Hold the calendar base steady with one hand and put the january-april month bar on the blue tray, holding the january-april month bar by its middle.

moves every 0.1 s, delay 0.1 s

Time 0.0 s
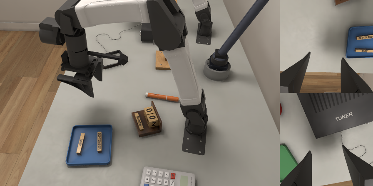C545 R496638535503600499477499403075 L463639391502600500478501403075

hold
R495499498500498502500 L501499499
R488498494499496505494 L501499498501502501500
R479494490498492509500 L503499498501504501500
R471490484497488513492 L505498496502505501500
R465485477498483517500 L506498495502507502500
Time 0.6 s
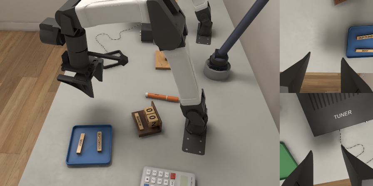C545 R493638534498600498481497402069 L464639391502600500475501403075

R463481471499480520492 L506498494502508503493
R465478468501479521500 L506498494502509503500
R470477467503479520492 L506498494502508502489
R474475465506479521500 L506499494502508502500
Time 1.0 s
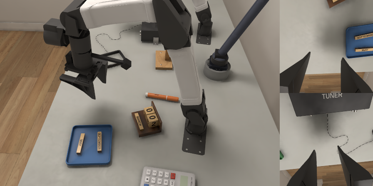C545 R481634524479598493505494400053 L466639389501600502466502406075

R478475463507479521492 L506499493502508502485
R482476460507480521500 L507499493502509502500
R485477458507480521493 L506499493502509502495
R488477455506481521500 L506499494502508502500
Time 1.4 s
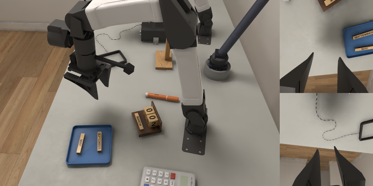C545 R472626510457590492531506405037 L468639387500600503456503410060

R490475452505481521492 L506499494502508502496
R491472448503480521500 L507499494502509502500
R492469446501478521492 L507500494503509502495
R491468444499478520500 L507500494502509502500
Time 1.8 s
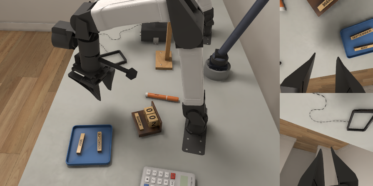C545 R468619495441579485547519414022 L470640385500600504448504414052

R488469441498478518494 L507500494502508503496
R489470439497478516500 L507500495502508503500
R492468439496477515494 L507500495502508502496
R493468438496477514500 L507500496502508502500
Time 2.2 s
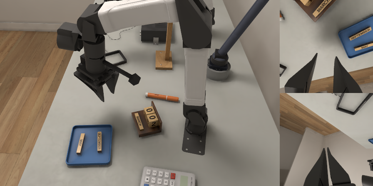C545 R465608471431562463565532431006 L474640383498600506438504422043

R496471438496478513500 L507501495502507502496
R500475437497479512500 L507501495502507502500
R505477437498479512500 L506501495501507502495
R510478436499480512500 L505501496501507502500
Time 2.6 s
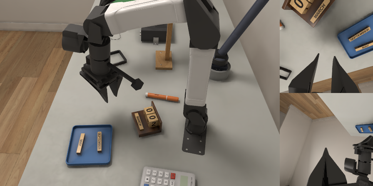C545 R464597450434548442575541449000 L476641381498600508431504428035

R514479437499481513500 L505501496502507502496
R520481438499483514500 L505502495502507502500
R524483440500485514500 L505502495501506503500
R530485444500487514500 L505501495501506503500
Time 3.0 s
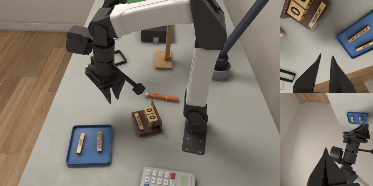C545 R469590428443538427578553466000 L478641380497600509425504434026

R535487449500489514500 L505501495502506502500
R539492453501491514500 L504501495502506502500
R544498456502492514500 L504501495502506502500
R548499461501493514500 L505501495501507502500
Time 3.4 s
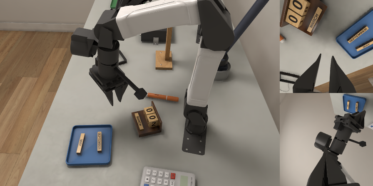C545 R481585408448529419572566478000 L480642378496599511420503440026

R552497467500494515500 L505501494501507502500
R554499474500495515500 L506502495502507502500
R555504479500495516500 L507502495502508502500
R550519484502495514500 L509503495502509502500
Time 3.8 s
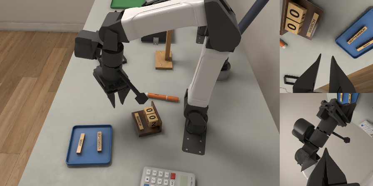C545 R500589394451524416562577486000 L482642376496599512415503447026

R541537487505495513500 L511503494502509503500
R528553490508494510500 L512503494502509503500
R515562493509493508500 L513503495502509502500
R503565493509492506500 L513503496502509502500
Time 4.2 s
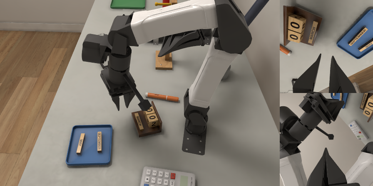C545 R515603389454522414550587496000 L486643374495599514410501457026

R495566496510491504500 L513504497502508502500
R491560499509491501500 L512503498501506502500
R488553503508493500500 L511503499501505501500
R488545504507494500500 L509503499501504501500
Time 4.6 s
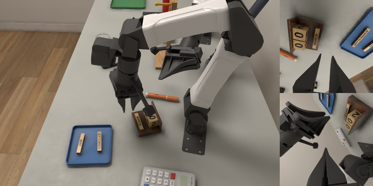C545 R515623387462528412544589509000 L490645373494599516406500466026

R490538504506495500500 L507503499501504501500
R492530504504496499500 L506503499501503500500
R494524503503497499500 L504503499501502500500
R496517502
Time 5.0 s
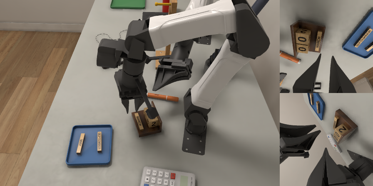C545 R512635388467533412543588517000 L493645373494598517404499471026

R498513501502499500500
L502501500
hold
hold
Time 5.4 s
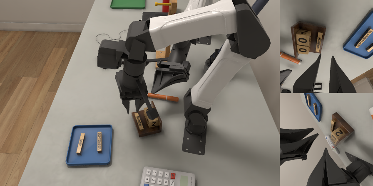C545 R511637388468535412543588519000 L493646373494598517404499471026

R499507499501498500500 L502502501
R499506495500497501500 L503503502
R499508490499495502500 L504505503501501499500
R498510486499493502500 L504507504501500498500
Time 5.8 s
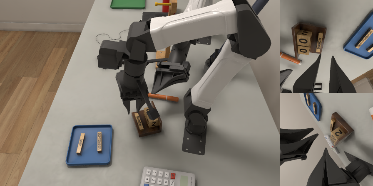C545 R511638387470535411543588520000 L494646373495598517404500472026

R498511484499492502500 L506510504501500497500
R498510485498493502500 L508512504500500496500
R498513490498495501500 L509514504500500495500
R499519497500497500500 L509513505500500495500
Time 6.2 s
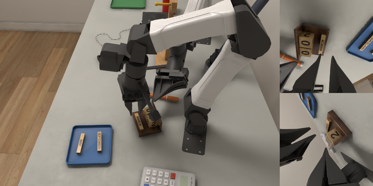C545 R512643383477534409540589523000 L496649373498599517404503472026

R499518500501499500500 L508513505500500496500
R499514501 L507512505500500497500
R500520504503500499500 L506511504
R501531508506500497500 L505509503500500498500
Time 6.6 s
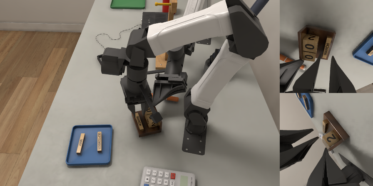C545 R512646382479533408539589523000 L498652375502599517404507472026

R502542512509500496500 L504506502500500498500
R504553515512501494500 L503505502
R506556517513501493500 L502504502
R507556518
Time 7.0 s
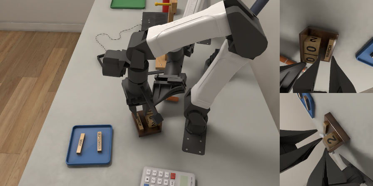C545 R511647381478532408538590522000 L499654375504599516404508472026

hold
R507556518
hold
R508556518516500491500 L501505501501500499500
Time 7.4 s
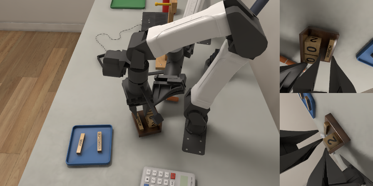C545 R511647381478530407537591520000 L499654375504599516404508473026

L500509500501500498500
L499513500
L498515499
L499514499
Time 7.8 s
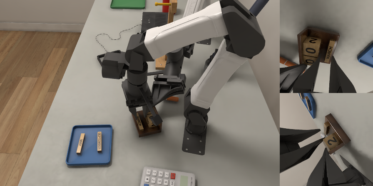C545 R510647381478530407537591520000 L499656375505598517404510473026

L500513499
L501511500
L501508500
L502507500501500499483
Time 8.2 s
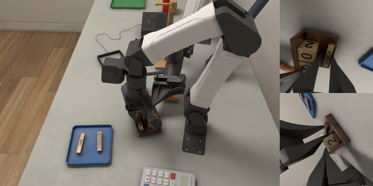C545 R510647381478530407537591520000 L499660375505598517404510472026

hold
hold
L505507501
hold
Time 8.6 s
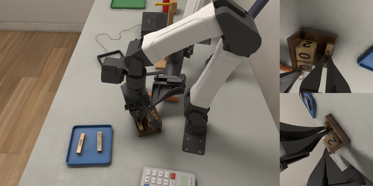C545 R510647381478530407537591520000 L498660375504598517404509472011

L505507500501500498497
L505507500501500498497
L505507501501500498497
L505507501500500498497
L505507500500500498497
L505507500501500498497
L505507501501500498497
L505507501501500498497
L504505500501500498497
L501498501501500500497
L498489500501500501497
L496481500501500502504
L493475499501501502500
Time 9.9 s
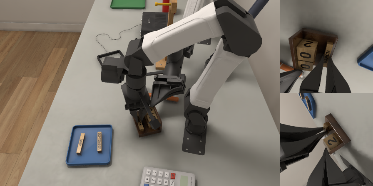C545 R510647381478530407537591520000 L498659375504598517404509472011

L489474496501501501500
L483477491501502500500
L471486483501503501500
L461495476501504503500
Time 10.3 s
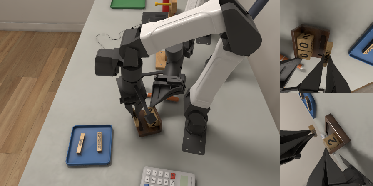C545 R510647381478530407537591520000 L494650372503598517404508474011

L455501472501505504500
L453502471502505505500
L453502472502505505500
L456503473501505505500
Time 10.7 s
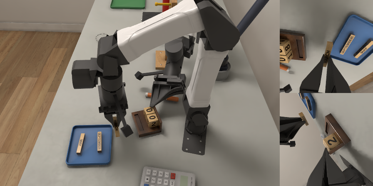C545 R510647381478530407537591520000 L478650362501598518402504479011

L461505477501504504500
L467507482501504503500
L472509486501503503500
L478511489
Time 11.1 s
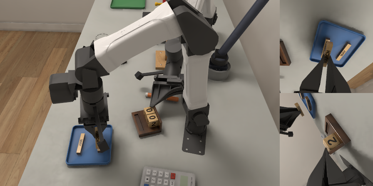C545 R510647381478530407537591520000 L466652354499598518401502484011

L483510492
L487508495500501502500
hold
hold
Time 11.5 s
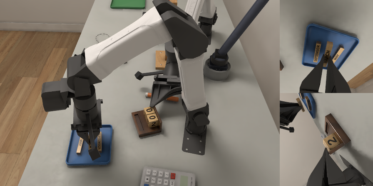C545 R510647381478530407537591520000 L462655352498598518401501486011

hold
L496504500500500499500
L497509503500500496500
L498515502500500495500
L499518502500500496500
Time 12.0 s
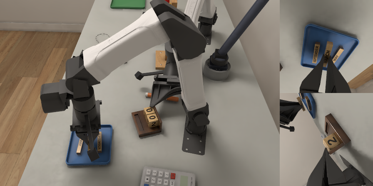C545 R510647381478530407537591520000 L462657352500598519401503486011

L499517502
L500515501500500499500
L503513501
L503511501
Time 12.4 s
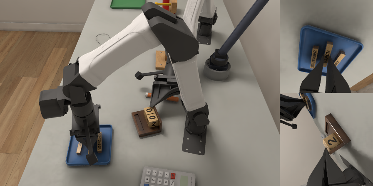C545 R510647381478530407537591520000 L461662353502598519401505486011

hold
hold
L503510501500500498510
hold
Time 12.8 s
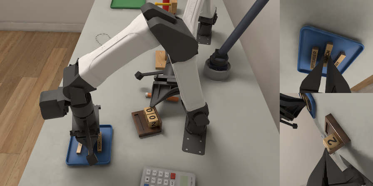C545 R510647381478530407537591520000 L461662353502598519401505486016

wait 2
R507549516514500492500 L501500500500500500500
R505536512510500494500 L499491497499500501500
R504518507506500497500 L498481495499501502500
R502496502501500499500 L496471494
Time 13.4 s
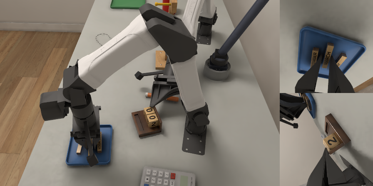C545 R510647381478530407537591520000 L462663352503598519401506486021

R501482503500500500500 L497463494499500504500
R505476508501500499500 L501458495
R509471512500500499515 L507457499499500503506
R512470516 L512459504
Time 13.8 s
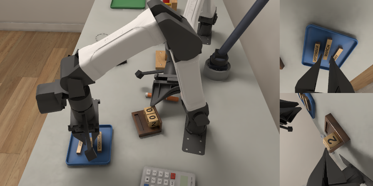C545 R511645382478532408537590522000 L462653351502598519401505486021

R512475515498500501517 L514465507500500501511
R512485513 L513471506
R509493509 L509477506500500501506
L506482505
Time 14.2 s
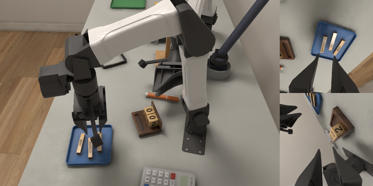C545 R514636387478530407537591520030 L467641353502598519401505486034

R503498504500501499500 L503487504
hold
R503496502 L500493502
hold
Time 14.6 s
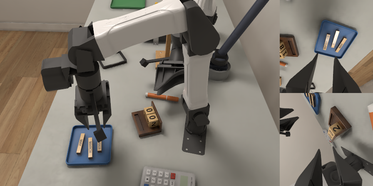C545 R515637388478531407538590521030 L469638354502598519401505486040

hold
hold
hold
hold
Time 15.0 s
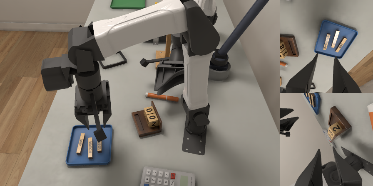C545 R515637388478531407538590521030 L469638354502598519401505486040

hold
hold
hold
hold
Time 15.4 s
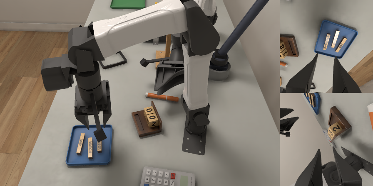C545 R515637388478531407538590521030 L469638354502598519401505486040

done
